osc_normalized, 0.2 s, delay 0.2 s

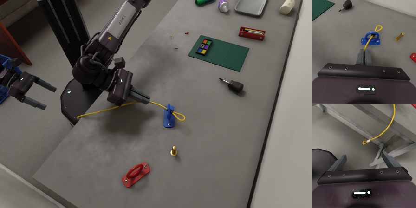R 398 -104 771, 37 68 -64, 93 -21 32, 110. L 595 252 853, 31 72 -62, 92 -40 0, 3. Camera 1005 190 1419, -55 13 -82, 29 95 -5

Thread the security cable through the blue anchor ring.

[0.000, 0.000, 0.000, 0.000, 0.000, 0.000, -1.00, 0.104, 0.087, -0.047, -0.026, 0.011, -0.064, 1.00]
